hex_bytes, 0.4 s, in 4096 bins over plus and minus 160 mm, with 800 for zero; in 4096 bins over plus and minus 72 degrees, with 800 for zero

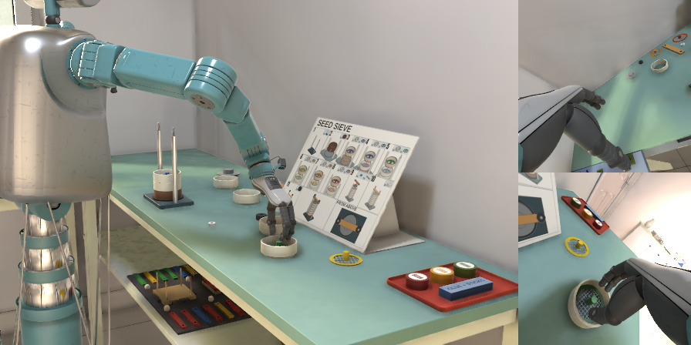R 49 457 1420, 0 100 0, 47 0 -88, 43, tips 15 18 124, 24 76 125, 6 76 125. L -561 174 2145, 0 100 0, -72 0 -69, 96, tips 15 12 123, 24 -106 124, 7 -106 125. Base. Camera 1273, 0 21 98, 100 0 0

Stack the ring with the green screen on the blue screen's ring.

8057F48278008008000FF7FF6DA802801923802801921802800800800800800800000800800800800800800800800800800800800
